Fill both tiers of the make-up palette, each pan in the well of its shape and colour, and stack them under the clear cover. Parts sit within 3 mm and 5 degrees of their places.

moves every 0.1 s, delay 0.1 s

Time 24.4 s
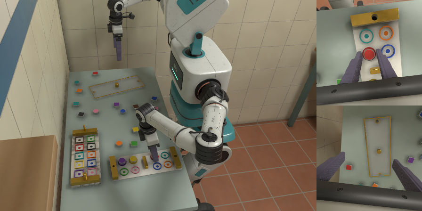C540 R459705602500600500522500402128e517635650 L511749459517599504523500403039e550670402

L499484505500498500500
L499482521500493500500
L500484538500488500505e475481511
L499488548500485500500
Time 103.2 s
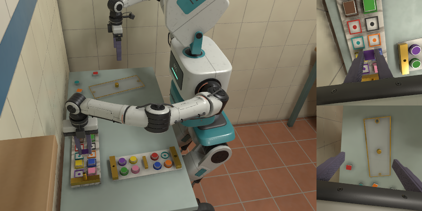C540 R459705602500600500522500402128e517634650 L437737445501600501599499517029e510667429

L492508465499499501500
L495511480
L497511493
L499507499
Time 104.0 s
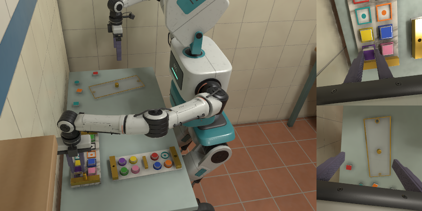C540 R459705602500600500522500402128e517634650 L434742433500600500598500518029e509671429

L500507499
L500509499
L500508500
L501507501
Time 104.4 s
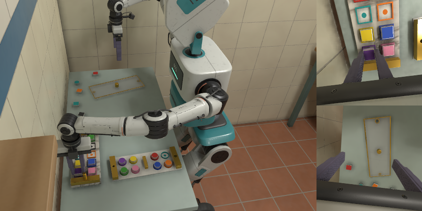C540 R459705602500600500522500402128e517634650 L434745432500600501598500519029e509672429

L501505500
L500503500
hold
hold
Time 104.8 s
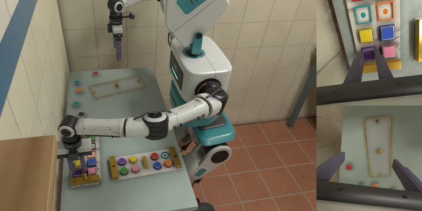C540 R459705602500600500522500402128e517634650 L434747433500600501598500519029e509673429

L500500500500500500510
L500500500500500500509
hold
hold
hold
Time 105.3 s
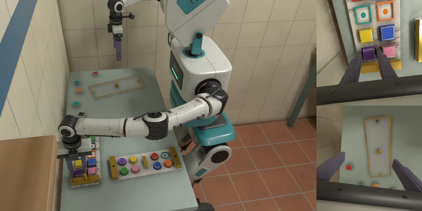C540 R459705602500600500522500402128e517634650 L434747433500600501598500519038e509673429

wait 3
L500493500
L502485502e502488500
L511477509
L521474517
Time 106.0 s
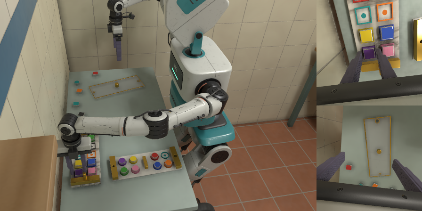C540 R458705602500600500522500402128e517634650 L435743433500600501598500519038e511668427

L529477524
L534482529
L536486532
L536488532500500499500
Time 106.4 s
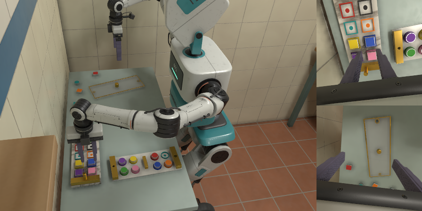C540 R459705602500600500522500402128e517634650 L448733444499600500598501519038e521661419

L536489531
L535490530
L531492526e512490496
L524494521
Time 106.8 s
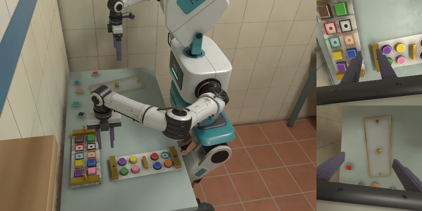C540 R459705602500600500522500402128e517634650 L464729457499600500598501519038e527657416

L516496515
L510498509
L505499503
hold
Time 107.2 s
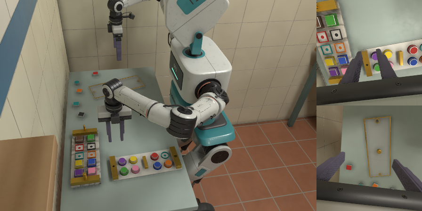C540 R459705602500600500522500402128e517635650 L470727462500600500598500519038e529656415

L500500500
hold
B499500501
B491500508
B476500519
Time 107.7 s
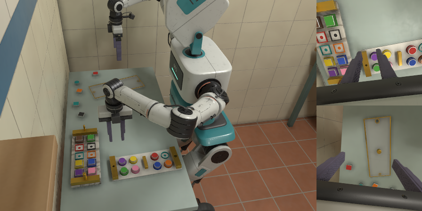C540 R459705602500600500522500402128e517635649 L471727462500600500598500519038e531656415

B461499532
B451498540
R501499499 B448498542
L500500500 B452498538
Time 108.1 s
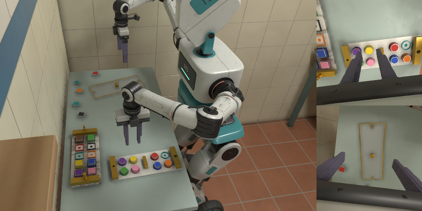C540 R470705595500600500532500405128e524634648 L496727457500600500596500529038e564656417

B463499530
B479500518
R498502501 L498501500 B494500508
B501500509
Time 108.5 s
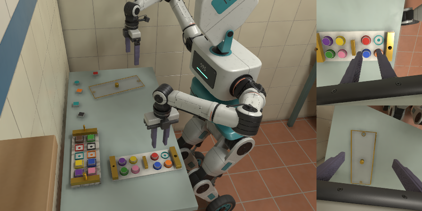C540 R480705591499600500539500408128e528634648 L517727455500600500593500536038e583656420

B502500518
R500499499 B501500530
L501500499 B500500541
R500500499 B500500551
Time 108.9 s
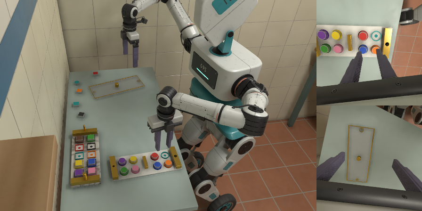C540 R476705582500600500545500411128e519634641 L522727450500600500591500542038e593656419

B499500559
L501500500 B499500566
R500500499 B500500571
B500500575
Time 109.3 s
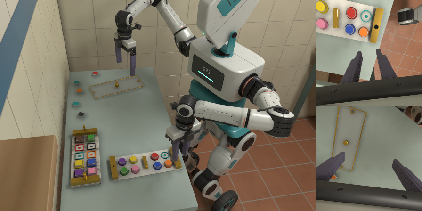C540 R472705559500600500561500421128e502634624 L542727437500600500581500559038e618656420

L500500499 B500500577
B500500578
B500500577
B500500575
